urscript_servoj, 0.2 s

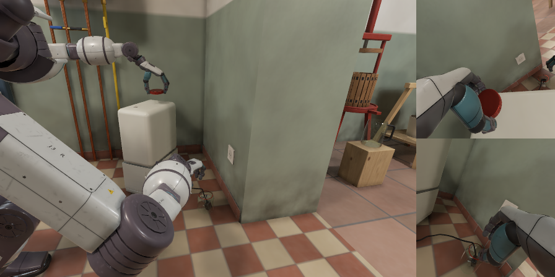R joints 93 17 -89 92 0 -37 66, 726 254 227, 18 31 -93, 71 62 34, 35, tips 21 30 154, 30 86 155, 6 86 155. L joints 147 115 -96 117 83 -54 1, 573 667 596, 4 6 -100, -100 3 -4, 68, tips 24 -13 153, 30 -104 154, 5 -98 154. Torso joints 9. Camera 558 -639 799, 23 90 -36, 97 -24 3
servoj([1.6272, 0.3004, -1.5498, 1.6104, 0.0015, -0.6429, 1.1458]) # right
rq_move(179) # right
set_thumb([0.021, 0.030, 0.154]) # right
set_index([0.030, 0.086, 0.155]) # right
set_middle([0.006, 0.086, 0.155]) # right
servoj([2.5608, 2.0017, -1.6743, 2.0449, 1.4525, -0.9508, 0.0191]) # left
rq_move(110) # left
set_thumb([0.024, -0.013, 0.153]) # left
set_index([0.030, -0.104, 0.154]) # left
set_middle([0.005, -0.098, 0.154]) # left
set_torso([0.009])

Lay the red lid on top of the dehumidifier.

servoj([1.5981, 0.3715, -1.5479, 1.7205, -0.0290, -0.6855, 1.1478]) # right
rq_move(178) # right
servoj([2.5530, 2.0026, -1.7162, 2.0187, 1.4383, -0.9470, 0.0211]) # left
rq_move(142) # left
set_thumb([0.024, -0.039, 0.150]) # left
set_index([0.028, -0.085, 0.153]) # left
set_middle([0.006, -0.092, 0.153]) # left
set_torso([0.010])
